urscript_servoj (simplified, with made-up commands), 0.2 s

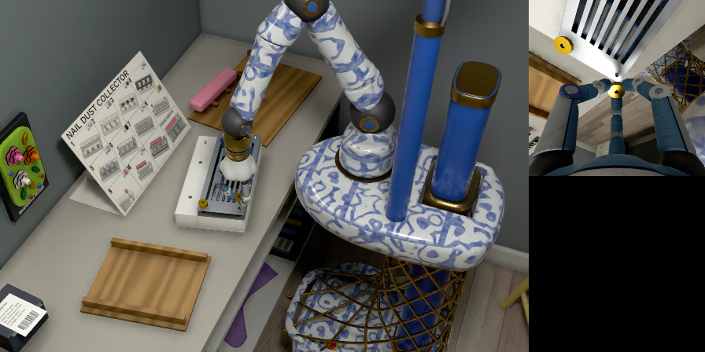R joints -9 24 27 133 -25 27 -140, 339 186 134, 2 1 -100, -96 -29 -2, 19, tips 0 -18 146, 15 8 146, -16 9 146. Torso joints 581. Base. Camera -212 1313 1462, 28 -65 -71, -92 -38 -1
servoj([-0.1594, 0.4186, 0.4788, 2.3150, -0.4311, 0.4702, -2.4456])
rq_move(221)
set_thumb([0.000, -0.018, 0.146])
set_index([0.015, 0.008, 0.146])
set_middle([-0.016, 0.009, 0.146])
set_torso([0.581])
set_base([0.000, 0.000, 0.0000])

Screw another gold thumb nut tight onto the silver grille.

servoj([-0.1700, 0.4460, 0.4541, 2.3121, -0.4577, 0.4468, -2.4339])
rq_move(247)
set_thumb([0.000, -0.006, 0.140])
set_index([0.000, 0.001, 0.139])
set_middle([0.000, -0.001, 0.137])
set_base([0.000, 0.000, -0.0001])
